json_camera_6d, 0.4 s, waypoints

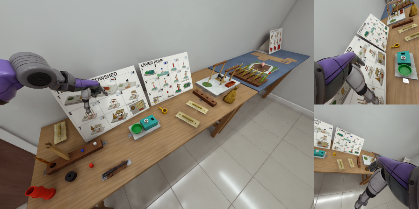R 401 -28 139, 0 71 70, 0 -70 71, 96, tips 15 -12 123, 21 106 124, 4 106 125, -13 107 122. L -265 -13 470, 0 71 70, -30 67 -68, 72, tips 15 12 123, 15 -105 124, 6 -43 74, -10 -41 66. Base. Head 0 45. Camera 549, 0 -71 -70
{"right": {"position": [0.401, -0.028, 0.139], "rotation": [-1.000, -0.003, -0.001, 0.001, -0.704, 0.710], "gripper": 0.096, "thumb": [0.015, -0.012, 0.123], "index": [0.021, 0.106, 0.124], "middle": [0.004, 0.106, 0.125], "ring": [-0.013, 0.107, 0.122]}, "left": {"position": [-0.265, -0.013, 0.470], "rotation": [0.953, 0.212, -0.218, -0.304, 0.667, -0.681], "gripper": 0.072, "thumb": [0.015, 0.012, 0.123], "index": [0.015, -0.105, 0.124], "middle": [0.006, -0.043, 0.074], "ring": [-0.010, -0.041, 0.066]}, "base": [0.000, 0.000, 0.000], "head": [0.002, 0.780]}

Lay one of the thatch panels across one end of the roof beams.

{"right": {"position": [0.401, -0.028, 0.140], "rotation": [-1.000, -0.003, -0.002, 0.001, -0.704, 0.710], "gripper": 0.096, "thumb": [0.015, -0.012, 0.123], "index": [0.021, 0.106, 0.124], "middle": [0.004, 0.106, 0.125], "ring": [-0.013, 0.107, 0.122]}, "left": {"position": [-0.264, -0.013, 0.470], "rotation": [0.953, 0.212, -0.218, -0.304, 0.666, -0.681], "gripper": 0.071, "thumb": [0.015, 0.012, 0.123], "index": [0.015, -0.105, 0.124], "middle": [0.006, -0.043, 0.074], "ring": [-0.010, -0.041, 0.066]}, "base": [-0.004, 0.020, -0.010], "head": [0.001, 0.780]}
